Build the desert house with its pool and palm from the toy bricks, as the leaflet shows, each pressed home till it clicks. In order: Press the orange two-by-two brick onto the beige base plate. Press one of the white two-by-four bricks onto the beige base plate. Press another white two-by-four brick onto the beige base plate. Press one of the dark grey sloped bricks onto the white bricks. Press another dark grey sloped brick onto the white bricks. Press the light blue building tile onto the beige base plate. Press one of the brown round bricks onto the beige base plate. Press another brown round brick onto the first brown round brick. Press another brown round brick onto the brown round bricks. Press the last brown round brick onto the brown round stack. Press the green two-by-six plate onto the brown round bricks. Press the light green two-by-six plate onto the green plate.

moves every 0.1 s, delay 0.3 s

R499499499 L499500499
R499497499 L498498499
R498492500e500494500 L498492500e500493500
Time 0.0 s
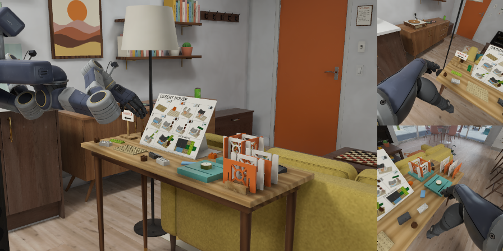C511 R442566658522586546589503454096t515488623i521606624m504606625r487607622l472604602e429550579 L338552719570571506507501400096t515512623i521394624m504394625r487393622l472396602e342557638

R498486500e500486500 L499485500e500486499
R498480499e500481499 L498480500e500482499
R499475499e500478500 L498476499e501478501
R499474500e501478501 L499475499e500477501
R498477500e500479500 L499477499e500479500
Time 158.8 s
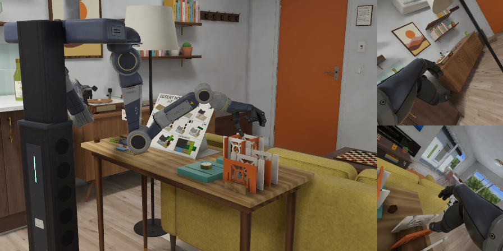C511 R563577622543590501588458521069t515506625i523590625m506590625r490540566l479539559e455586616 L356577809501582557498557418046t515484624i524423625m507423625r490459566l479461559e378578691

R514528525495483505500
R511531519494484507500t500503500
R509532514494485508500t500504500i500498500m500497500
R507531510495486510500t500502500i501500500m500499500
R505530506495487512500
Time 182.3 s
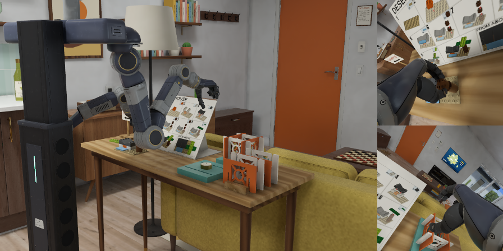C511 R524559688532590531565456562070t514504624i524590625m506589625r490541566l478539559e463584614 L439605720501600500463500407024t515473624i523434625m506434625r490457556l478459551e361586673

L499504499
L499505500
L499507500
L498510500
L498511500
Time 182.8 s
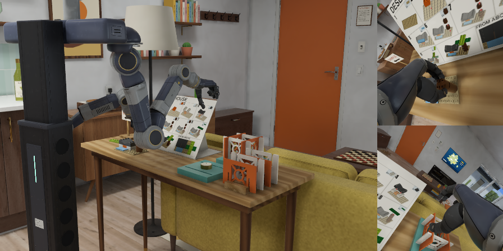C511 R524559688532590531565456562070t514504624i524590625m506589625r490541566l478539559e463584614 L440608720498600502464501407024t515473624i523434625m506434625r490457556l478459551e361586672

L498510500
hold
L498506499
L498502499
L498501499
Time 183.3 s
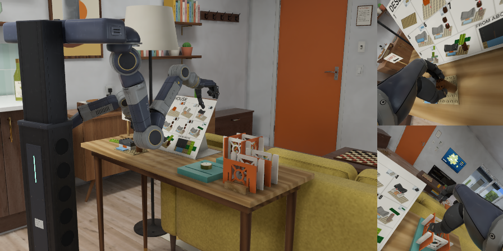C511 R523559687532590531565456562070t514504624i524590625m506589625r490541566l478539559e463584614 L440609720499600502464502407024t515473624i523435625m505434625r490457556l478459551e360586672

hold
hold
hold
Lt501483495i499507498m500508497
L499501499t500494499i500503499m500503499
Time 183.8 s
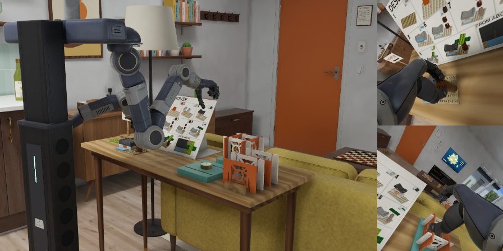C511 R524559688532590531565456562070t515504624i524590625m506589625r490541566l478539559e463584614 L440609720498600502464501407024t515473624i523435625m505434625r490457556l478459551e360587672

Lt500501500i500499500m500499500
L499500500t500502500i500498500m500498500
Lt500503500i500497500m500497500
L499498499t500504500i500496500m500496500
L499493499t500506500i500494500m500494500r500502504l500500503
L499487500t500504500r500501503l500501503
L499484500i500497500m501497500r500502507l501502506
L499483499r500501504l500501504
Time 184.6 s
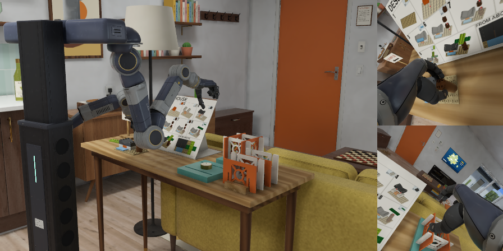C511 R524559688532590531565456562070t514504624i524590625m506589625r490541566l478539559e463584614 L440609720498600501464501407032t515477624i523431625m505430625r490457556l478459551e361586672

L499485499r500500504l500500503
L499488500i500499500r500500502l500500502
Lr500500502
hold
Lr500500502l500500501
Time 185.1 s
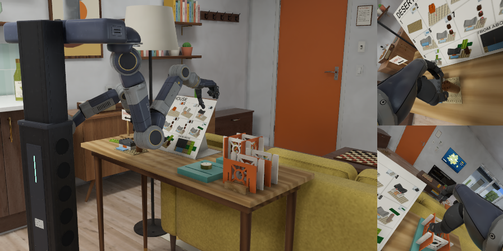C511 R524559688532590531565456562070t514504624i524590625m506589625r490541566l478539559e463584614 L440601720498600502464501407041t515481624i523426625m506425625r490459563l478460557e363586674

Lr500501501
L499499499
Lt500503501i499495502m499504498
Lt500513502i497485502m499517488
Lt500522501i495478501m499530468
Lt501523499i495480498m500525459
Lt501518497i495485496m501512465
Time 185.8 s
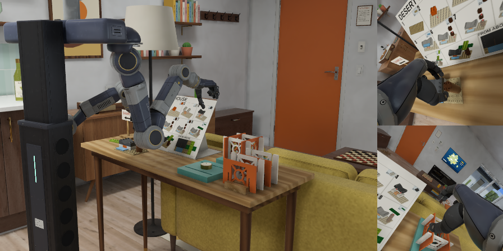C511 R524559688532590531565456562070t514504624i524590625m506589625r490541566l478539559e463584614 L440599720498600502464501407042t515482624i523424626m506426625r490460566l478460559e364586675

Lm501502485
Lm501501494
Lm500500496
hold
hold
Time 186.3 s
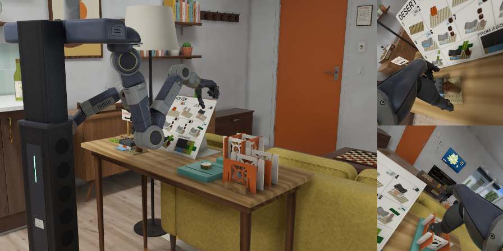C511 R524559688532590531565456562070t514504624i524590625m506589625r490541566l478539559e463584614 L440599720498600502464501407067t515510624i516400626m506456578r490460566l478460559e364586675

hold
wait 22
L497500504502501497500t499489501i499505500
L495500509504502493500t499485500i499511500
L491499514506503490500t500485497
L489499518509503489500t500488491i500505498
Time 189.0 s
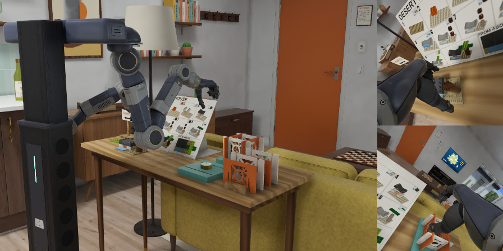C511 R524559688532590531565456562070t514504624i524590625m506589625r490541566l478539559e463584614 L440599720498600502464501407069t516512623i516399625m506456574r490460566l478460559e364586675

L486500521511504488500t501487484i500507488
L484500523513505487500t501490486i501511482
L483500527514505488500t501489491i501510484
L483500531515506490500t501490497i502509493
L484502539515507494500t501488499i501510498
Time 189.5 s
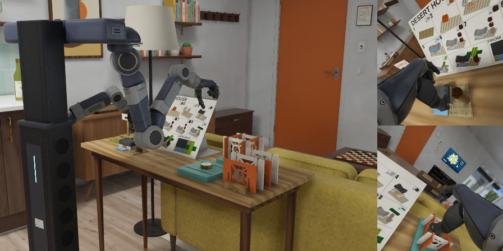C511 R524559688532590531565456562070t514504624i524590625m506589625r490541566l478539559e463584614 L436599729516598514461520410039t516489615i515414623m506456574r490460566l478460559e352587666

L487503546514507498500t501491500i502512500
L493503552510506503500i501511500
L499504554505507507500i500505500
L508506553498508509500t500498500i500502500
L517507550493508511500t499503499i500504499
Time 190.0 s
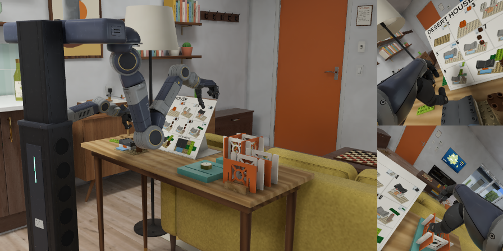C511 R524559688532590531565456562070t514504624i524590625m506589625r490541566l478539559e463584614 L428600749532588536455547424014t517472606i517432608m506456574r490460566l478460559e347587657

L523507545490508511500t500501500i501502500
L525508538488508510500t500500499i500502499l501501500
L521515526490507508500t501494498i501505498m500500498r500500498l501500499
L515523515493504505500t500498500i500501500m500500501r500500501l501500500
L508529506497502503500t500496499i500504499m500500499r500500499l500500499
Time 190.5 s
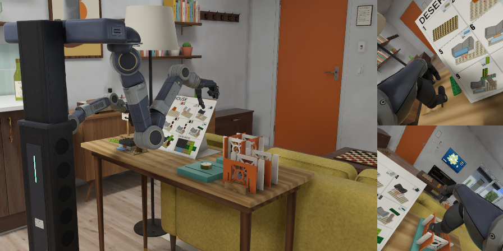C511 R524559688532590531565456562070t514504624i524590625m506589625r490541566l478539559e463584614 L434604777522594527437534430009t517471606i518439608m506457574r490460566l478460559e364584683

L502528500t500500501i500497501m500500502r500500501l500500501
L500522498500500500500i500498501
L499515498
L499507499
L499502499
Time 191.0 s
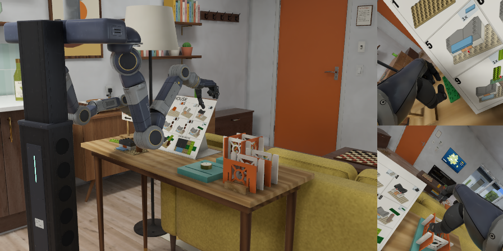C511 R524559688532590531565456562070t514504624i524590625m506589625r490541566l478539559e462584614 L441617785514598515430520432002t518466605i518441607m506457573r490460565l479461559e372578696

hold
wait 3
L500500499
hold
hold
hold
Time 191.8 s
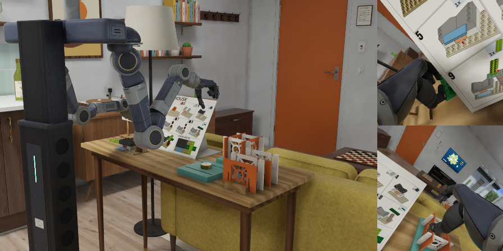C511 R524559688532590531565456562070t514504624i524590625m506589625r490541566l478539559e463584614 L441621785515598514430521432004t518467606i518439608m506457575r490460566l479461559e371578696

L499507499
L499515499
L499515499
L499511499
L499508499
L500506499
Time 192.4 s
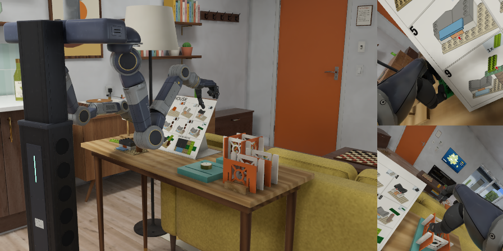C511 R524559688532590531565456562070t515504624i524590625m506589625r490541566l478539559e463584614 L441625785515598514430520432004t518467606i518439608m506457575r490460566l479461559e371578696

L500505499
L499505498500500500500
L494504493t500501502
L488504487
L485503484t500503503
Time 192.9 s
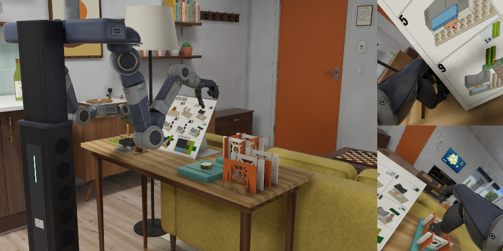C511 R523559687532590531565456562070t515504624i524590625m506589625r490541566l478539559e463584614 L441628785515598515430521432003t517466605i518439608m506457575r490460566l479461559e372578696

L483503484t500505503
L483503485500501500500t500505503
L484504485500502500500t500506503
L484504485499504500500
L484504485499505500500t500506503
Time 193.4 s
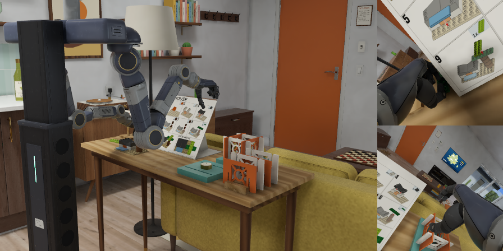C511 R524559688532590531565456562070t514504624i524590625m506589625r490541566l478539559e463584614 L436628779515598515430521432002t517464605i518439608m506457575r490460566l479461559e367581690

L483504485499505500500t500506504
L483504484499505500500
L483505484500506500500t500506503
L484505485500506500500t500506503
L484505485499505501500
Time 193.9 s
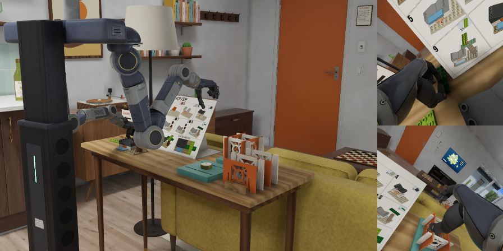C511 R524559688532590531565456562070t515504624i524590625m506589625r490541566l478539559e463584614 L428628773516598514426521436003t518466606i518439608m506457575r490460566l479461559e362584683

L485505486499505501500
L489505490
L494503495t500506503
L497498497t500507503
L498491498
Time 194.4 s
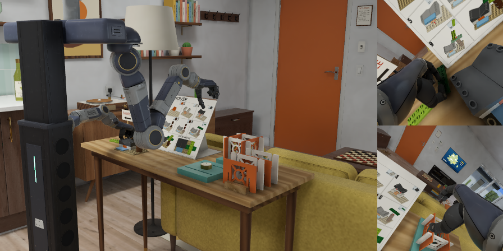C511 R524559688532590531565456562070t515504624i524590625m506589625r490541566l478539559e463584614 L420628766517598513420521444004t518466606i518439608m506457575r490460566l479461559e358586677

L499483499
L499479499t500498499
L499486499t500495498
Lt500495498
hold
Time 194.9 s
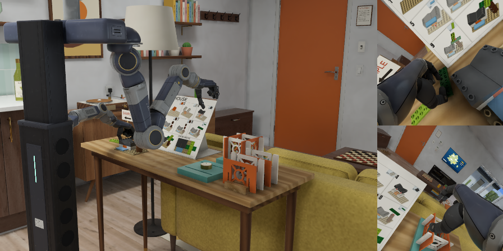C511 R524559688532590531565456562070t514504624i524590625m506589625r490541566l478539559e463584614 L419624764517598512419521445010t518473609i518439608m506457575r490460566l479461559e357586676

hold
hold
L500496500499497499500t500505500i499495500
L500492500499493499500t499513500i498486500
L500489499498488499500t497515501i498484500
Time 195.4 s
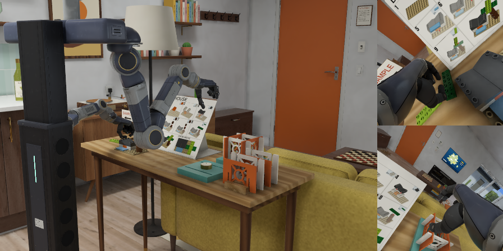C511 R524559688532590531565456562070t514504624i524590625m506589625r490541566l478539559e463584614 L419621764517598512419521445005t518468607i518439608m506457575r490460566l479461559e357586676

L500488499497485499500
L500486500496483500500t498505500
L501485500496482500500t501502499
L501484500496482499500
L501484500496482499500
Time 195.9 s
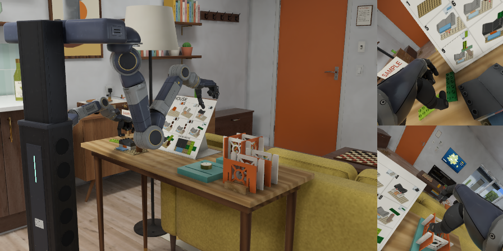C511 R524559688532590531565456562070t514504624i524590625m506589625r490541566l478539559e463584614 L419616764516598511432519429028t515483607i516423608m506457575r490460566l479461559e357586674

L501484500497481500500
L501485499497481500500
L502485500496482499500
L504487501496482499500
L504498501497481500500
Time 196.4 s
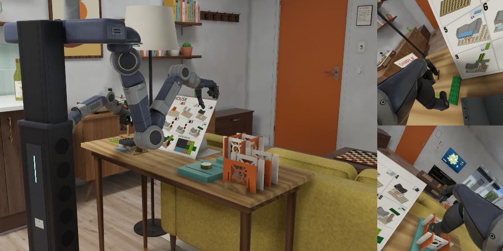C511 R524559688532590531565456562070t515504624i524590625m506589625r490541566l478539559e463584614 L420608765513599509461514409029t516484607i516422608m506457575r490460566l479461559e359586675

L503508501497481501500
L502513500497482500500
L502515500497482500500
L501515500497481500500
L500514500497481500500
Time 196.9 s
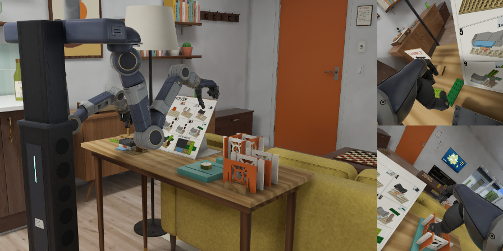C511 R524559688532590531565456562070t514504624i524590625m506589625r490541566l478539559e463584614 L422607765511599507495508400029t516484607i516422608m506457575r490460566l479461559e365585679

L500514499497481500500
L500514499497482501500
L500512500498484501500
L500510500499486500500
L500508499499490500500
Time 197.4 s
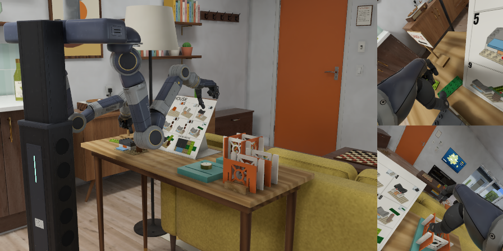C511 R524559688532590531565456562070t514504624i524590625m506589625r490541566l478539559e463584614 L422615765508600505530502405029t516484607i516422608m506457575r490460566l479461559e370583682

L500505499499494500500
L499502499499497500500
hold
hold
L499507501
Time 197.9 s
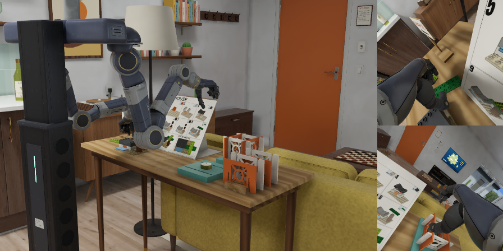C511 R524559688532590531565456562070t515504624i524590625m506589625r490541566l478539559e463584614 L423620765507600504549500413029t516484607i516422608m506457575r490460566l479461559e375581685

L499514501
L499518500
L499519500
L499516500
L499511499
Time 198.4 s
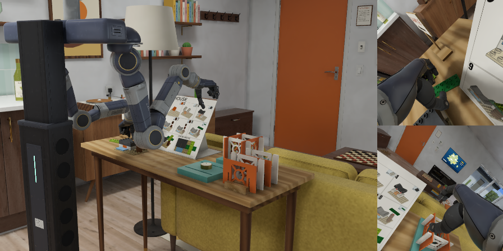C511 R524559688532590531565456562070t514504624i524590625m506589625r490541566l478539559e463584614 L423624766507600504549500413029t516484607i516422608m506457575r490460566l479461559e375581685

L499506499
L499504499
hold
hold
Lt500496500i500504500
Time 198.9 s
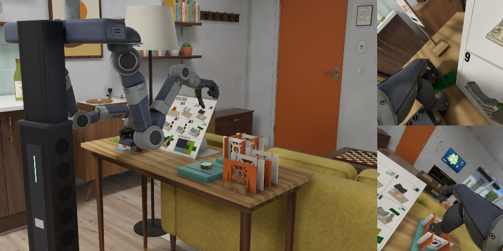C511 R524559688532590531565456562070t515504624i524590625m506589625r490541566l478539559e463584614 L423631766507600504549500413029t516484607i516422608m506457575r490460566l479461559e375581685

Lt500495500i500505500
Li500505500
L499501499t501497500i501505500
Li501505500
Lt500498500i500505500
Lt500498500i500505500
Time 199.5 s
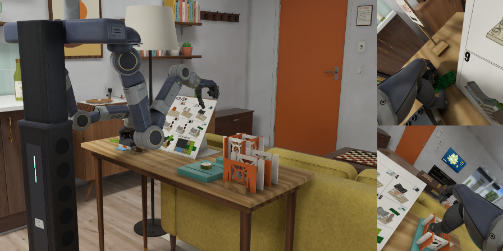C511 R524559688532590531565456562070t514504624i524590625m506589625r490541566l478539559e463584614 L423631766507600504549500413023t516479607i516426608m506457575r490460566l479461559e375581685

Lt500496500i500505500
Li501505500
Lt500499499i500502499m500500499
Lt500495498i501505498m500500497r500499498l500500498
Lt500492497i501508496r500500497
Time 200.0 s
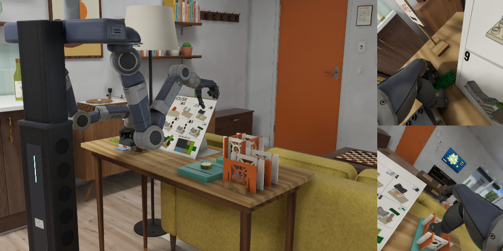C511 R524559688532590531565456562070t515504624i524590625m506589625r490541566l478539559e463584614 L423631766507600504549500413017t517477607i517434608m506457575r490460566l479461559e375581685

Lt501492498m500500497l501500497
L499498500m500500497r500500497
R499499500 L499495500m500500497r500500497l501499498
L499492500m500500497r500500497l500500498
L499489500
L499486499m500500497r500500497l500500498
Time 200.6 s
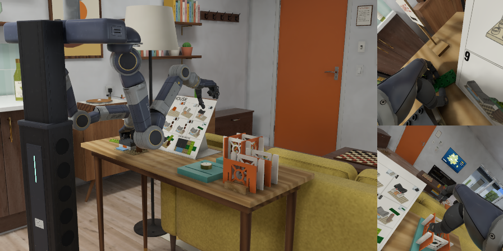C511 R524559688532590531565456562070t515504624i524590625m506589625r490541566l478539559e463584614 L423630766507600503549500413016t517475607i517433608m506457570r490460562l479461556e375581685

L500484499
L500484499t499493496m500500497r500499498l500499498
L499485500
L499490500
Lm500499498r499499499l500499499
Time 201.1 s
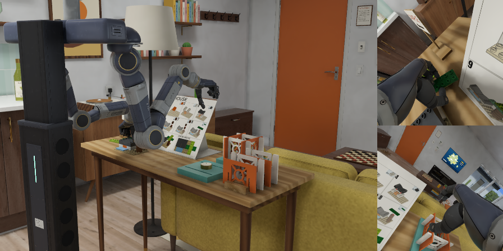C511 R524559688532590531565456562070t514504624i524590625m506589625r490541566l478539559e463584614 L423624765507600504549500413016t518475607i517433608m506457566r491460558l479460553e375581685

hold
hold
L499494499502501500500m500499500r500499499
L499488498503504499500
L500485494505508497500
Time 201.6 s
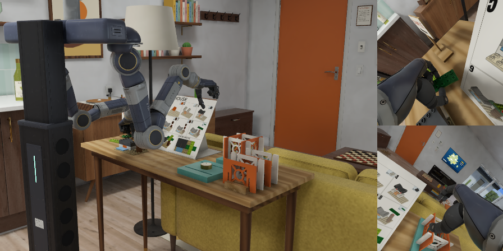C511 R524559688532590531565456562070t514504624i524590625m506589625r490541566l478539559e463584614 L423621766507600504549500413016t517475607i517433608m506456563r490459557l478459552e375581685

L501484491507511496500
L503484487509513496500
L504485483509514496500
L505486480509515496500
L505488479509515497500
